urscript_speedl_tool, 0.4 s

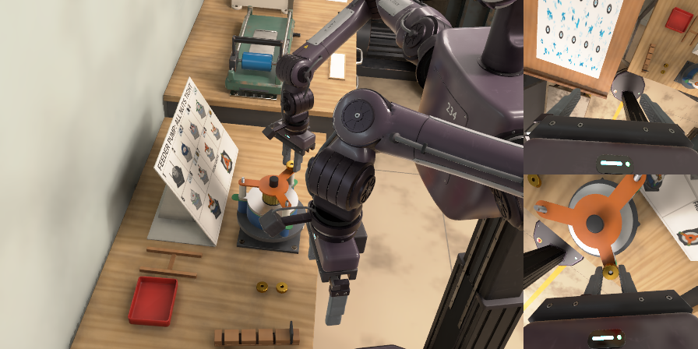R 120 1059 1250, 0 100 0, -68 0 73, 29. L 118 703 561, 0 100 0, -14 0 99, 110. Base. Camera 1245, 2 66 75, 100 -4 0

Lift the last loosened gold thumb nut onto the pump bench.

speedl(in_tool([-0.001, 0.000, -0.005, 0.01, -0.01, -1.78]), a=5) # right
rq_move(255) # right
speedl(in_tool([0.000, 0.000, 0.000, 0.00, 0.00, 0.00]), a=5) # left
rq_move(0) # left
set_base([0.000, 0.000, 0.000])
